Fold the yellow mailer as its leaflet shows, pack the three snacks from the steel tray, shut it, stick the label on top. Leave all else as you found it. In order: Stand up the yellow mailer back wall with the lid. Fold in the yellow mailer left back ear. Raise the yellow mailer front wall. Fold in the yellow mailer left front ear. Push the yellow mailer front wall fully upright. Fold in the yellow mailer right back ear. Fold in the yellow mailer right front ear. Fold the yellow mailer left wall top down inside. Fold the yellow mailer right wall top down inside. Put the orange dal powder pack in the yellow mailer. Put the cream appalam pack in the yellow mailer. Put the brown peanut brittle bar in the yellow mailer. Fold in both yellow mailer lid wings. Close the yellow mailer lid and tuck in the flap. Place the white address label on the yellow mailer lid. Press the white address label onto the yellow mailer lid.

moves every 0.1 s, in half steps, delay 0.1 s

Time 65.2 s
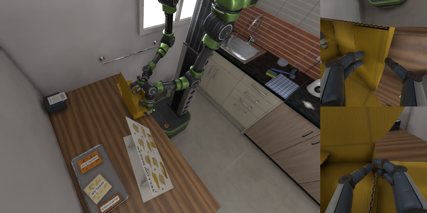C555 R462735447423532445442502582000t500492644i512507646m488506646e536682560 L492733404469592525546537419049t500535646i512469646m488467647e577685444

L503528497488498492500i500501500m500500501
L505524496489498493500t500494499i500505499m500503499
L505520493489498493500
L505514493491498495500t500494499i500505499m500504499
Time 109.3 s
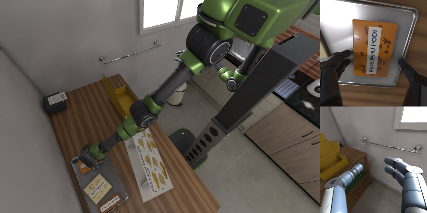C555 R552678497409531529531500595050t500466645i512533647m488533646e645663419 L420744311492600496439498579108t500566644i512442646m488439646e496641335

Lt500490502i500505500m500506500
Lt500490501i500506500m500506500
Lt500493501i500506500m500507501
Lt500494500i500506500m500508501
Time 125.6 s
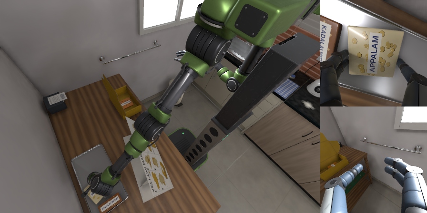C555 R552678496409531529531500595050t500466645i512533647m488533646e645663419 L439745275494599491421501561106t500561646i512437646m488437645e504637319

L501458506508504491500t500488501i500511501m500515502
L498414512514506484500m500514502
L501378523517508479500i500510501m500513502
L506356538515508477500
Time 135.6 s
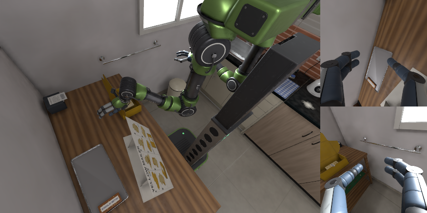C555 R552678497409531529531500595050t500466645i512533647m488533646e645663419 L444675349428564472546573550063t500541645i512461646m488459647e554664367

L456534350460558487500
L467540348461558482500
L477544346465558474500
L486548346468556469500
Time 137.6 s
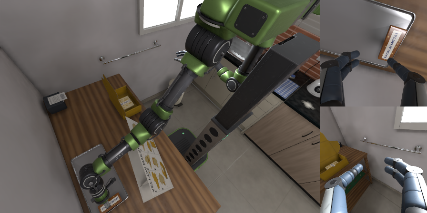C555 R552678496409531529531500595050t500466645i512533647m488533646e645663419 L449727261483598496570510429063t500541645i512460646m488459647e508646330

L524526483498512491500
L534536476497518487500
L536540475497520487500
L534538474497520487500
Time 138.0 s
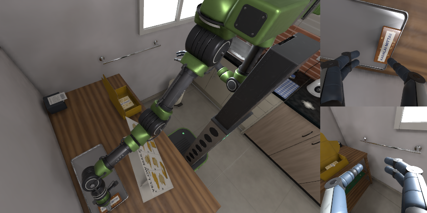C555 R552678496409531529531500595050t500466645i512533647m488533646e645663419 L452732258488599496565505424063t500541645i512460646m488459647e507645329

L534538476498518489500
L524536485497512493500
L514534493496506499500
L504534499495502505500
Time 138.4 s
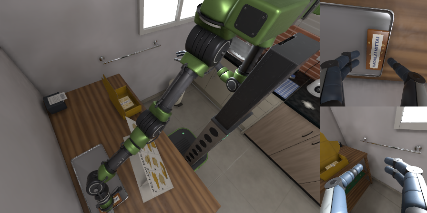C555 R552678496409531529531500595050t500466645i512533647m488533646e645663419 L457738255493600496558501419063t500541645i512460646m488459647e505641324

L504530501495500505500
L504520503
L502508502
L496502509500500502500
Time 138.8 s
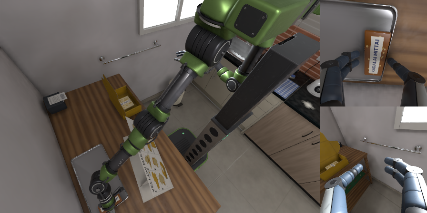C555 R552678496409531529531500595050t500466645i512533647m488533646e645663419 L457743254491599494558500418063t500541645i512460646m488459647e503638322

L492500517
L487500522
L487498524
L489502522
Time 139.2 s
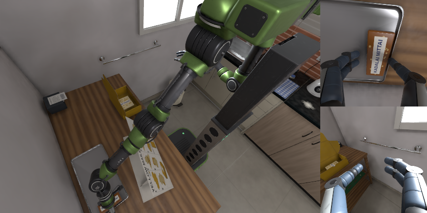C555 R552678496409531529531500595050t500466645i512533647m488533646e645663419 L455744257490599493558500418065t500542645i512460646m488459647e503639323

L492504517
L493506513
L496508511t500497500
Lt500495500
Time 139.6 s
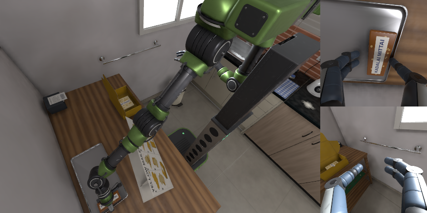C555 R552678496409531529531500595050t500466645i512533647m488533646e645663419 L454744259491599493558499418068t500545645i512460646m488459647e502639324

Lt500493500
Lt500491500
hold
Lt500490501
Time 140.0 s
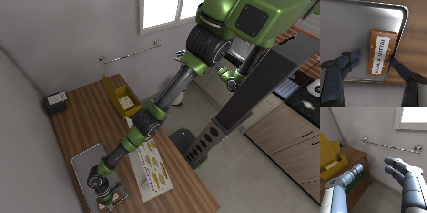C555 R553678496409531529531500595050t500466645i512533647m488533646e645663419 L454744259491599492558499418068t500546645i512460646m488459647e501638324

Lt500490501
Lt500490501
Lt500490500
L503504505t500490500
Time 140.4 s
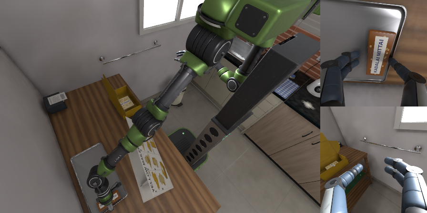C555 R553678496409531529531500595050t500466645i512533647m488533646e645663419 L454744259491599492558499418066t500543646i512460646m488459647e501638324

L505502505504502501500
L507500504
L507498504t500493499
L503498505
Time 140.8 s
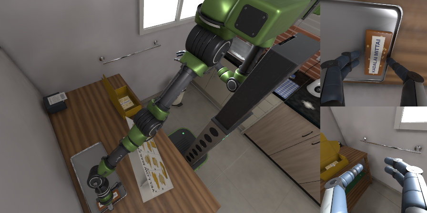C555 R552678496409531529531500595050t500466645i512533647m488533646e645663419 L454744259491599493557499418061t500538646i512460646m488459647e502640325

L500500510t500497499
L496500511t500499500
L495502513t500501500
L496504509t500501500
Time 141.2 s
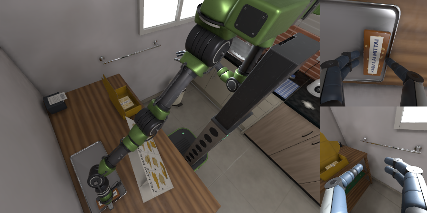C555 R552678496409531529531500595050t500466645i512533647m488533646e645663419 L453744261491599493557500418059t500537645i512460646m488459647e503641326

L498508508t500501500
L499508506
hold
L501506504t500499501
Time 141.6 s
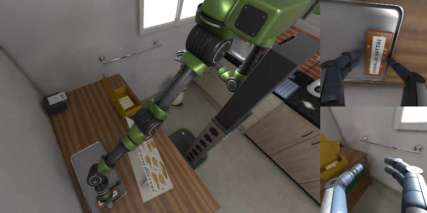C555 R553678497409531529531500595050t500466645i512533647m488533646e645663419 L453744261491599493557499418063t500540645i512460646m488459647e502640326

hold
Lt500499501
L504506501
L507506495
L510506490
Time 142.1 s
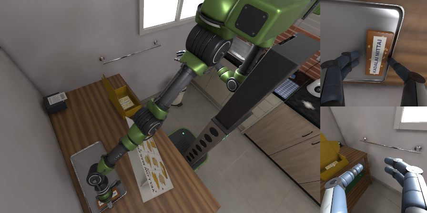C555 R553678497409531529531500595050t500466645i512533647m488533646e645663419 L453744262491599493557499418064t500541646i512460646m488459647e502640326

L515506487
L516506483t500502500
L518506481
L518504483t500506501
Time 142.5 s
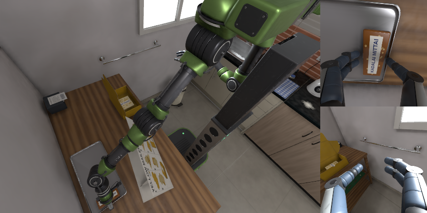C555 R552678497409531529531500595050t500466645i512533647m488533646e645663419 L454744260491599493557499418059t500536645i512460646m488459647e502639325

L513498488502502500500
L509494494t500501500
L507490497500500498500i500504501
L504488499
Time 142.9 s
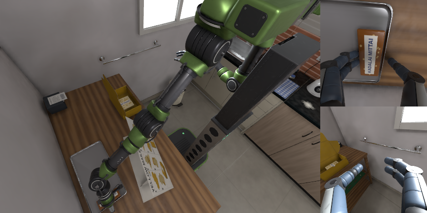C555 R552678496409531529531500595050t500466645i512533647m488533646e645663419 L456744258491599495556501417065t500542646i512459646m488459647e503639324

Li500501500
hold
hold
hold
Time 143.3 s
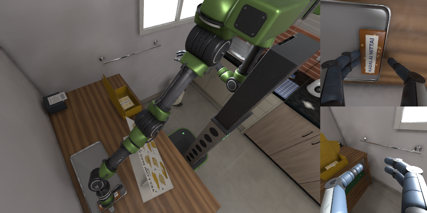C555 R552678496409531529531500595050t500466645i512533647m488533646e645663419 L456743257492600495557500418064t500541646i512460647m488459647e504640324

L496496509
L490494518
L487494524
L485496523
L487498524
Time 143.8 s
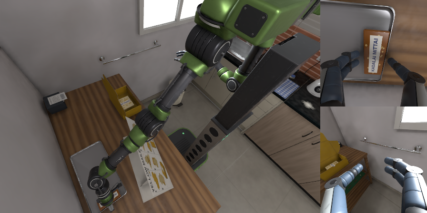C555 R552678496409531529531500595050t500466645i512533647m488533646e645663419 L454742260492599494557500418064t500541646i512460647m488459647e504642326

L487498524
L487498524
L487498522
L491498514
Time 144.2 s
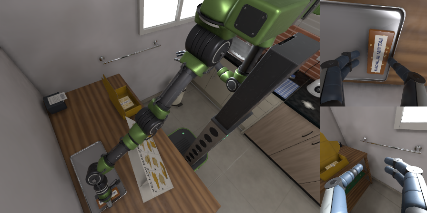C555 R552678496409531529531500595050t500466645i512533647m488533646e645663419 L452742263492599494557500418064t500541646i512460647m488459647e503642329

L496498507
L499502504
L502506502500500502500
L502508502
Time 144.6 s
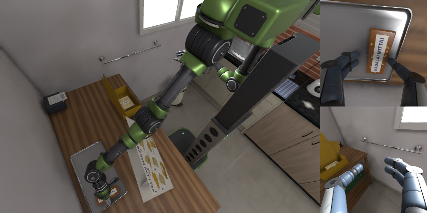C555 R552678496409531529531500595050t500466645i512533647m488533646e645663419 L450742265492600494557500418064t500541646i512460647m488459647e503642329

L502510502
L502506500500500502500
hold
hold
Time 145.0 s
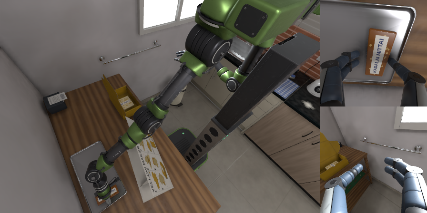C555 R552678496409531529531500595050t500466645i512533647m488533646e645663419 L450744266491599494557500418064t500542646i512460646m488459647e502641329

hold
Lt500495500i500505500m500505500
hold
Lt500495500m500505500
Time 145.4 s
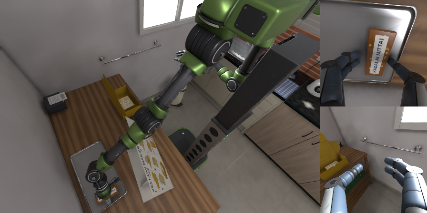C555 R552678496409531529531500595050t500466645i512533647m488533646e645663419 L450744266490599494557501418061t500540646i512461646m488461647e502641329

Lt500495500i500505500m500505500
Lt500495500i500505500m500505500
Lt500495500m500505500
Lt500495500i500505501m500505500
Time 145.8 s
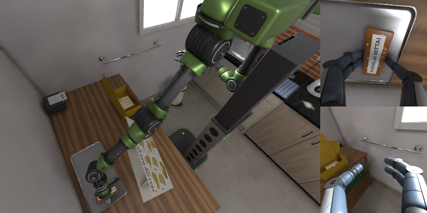C555 R552678496409531529531500595050t500466645i512533647m488533646e645663419 L450744266490599494557501418051t500534646i512465646m488467647e502642329

Lt500499500m500501500
Li500505500
Li500505500
Li500506500
Li500505500
Li500501500
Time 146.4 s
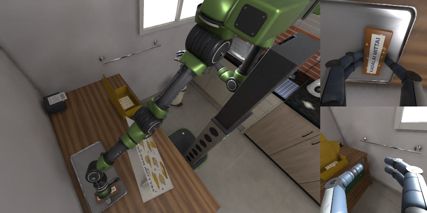C555 R552678496409531529531500595050t500466645i512533647m488533646e645663419 L450744266490599494557501418048t500534646i512469647m488467647e502641329

Lt500495499i500503499m500504499
Lt500490498i500506499m500508499
Lt500487497i500509498m500510498
L499488506498502498500
L491464512500506492500i500510498m500510498
L478430526503510486500
L467394540504514480500
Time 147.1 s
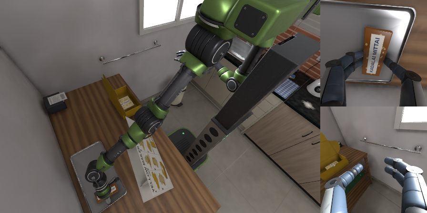C555 R552678496409531529531500595050t500466645i512533647m488533646e645663419 L450743266492600494556500417045t500531645i512469646m488468647e503643330

L464372554507518479500
L466364564506522481500
L474366572505526485500
L483368580504530489500
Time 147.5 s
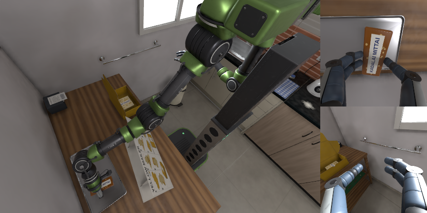C555 R552678496409531529531500595050t500466645i512533647m488533646e645663419 L444724274503600497547496412045t500531645i512469646m488468647e504647337

L493374591503532495500
L502380598502534498500
L510386606500536500500
L517392612500538502500
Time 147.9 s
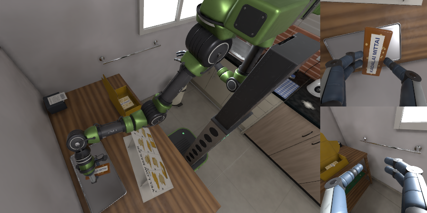C555 R552678496410531529531500595050t500466645i512533647m488533646e645663419 L441702289506600498531496405045t500531645i512469646m488468647e509652346

L524400618499538504500
L532408621499540506500
L539418625499540506500
L549426627496540507500
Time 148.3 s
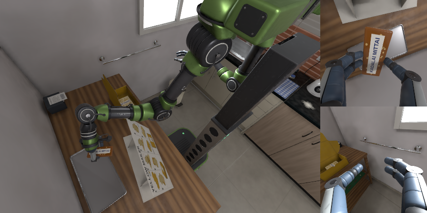C555 R552678497410531529531500595050t500466645i512533647m488533646e645663419 L444685308503600495509495401045t500531645i512469646m488468647e518658356

L554436630498540508500
L560446633498540508500
L566458634499538506500
L570468635499538506500
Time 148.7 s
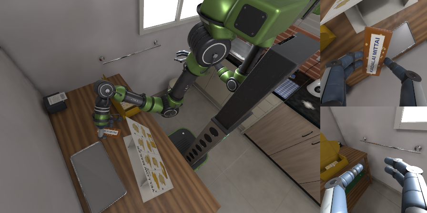C555 R552678497410531529531500595050t500466645i512533647m488533646e645663419 L452673331497600493485493401045t500531645i512469646m488468647e530662364

L570482635501538504500
L569494637501538504500
L565512638504538503500
L561528638504536501500
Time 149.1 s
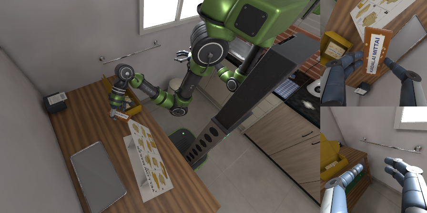C555 R552678497409531529531500595050t500466645i512533647m488533646e645663419 L464669354492599493464491407045t500531645i512469646m488468647e545664367

L551546635506536501500
L537562633506534499500
L522576629506532499500
L506586626506530499500
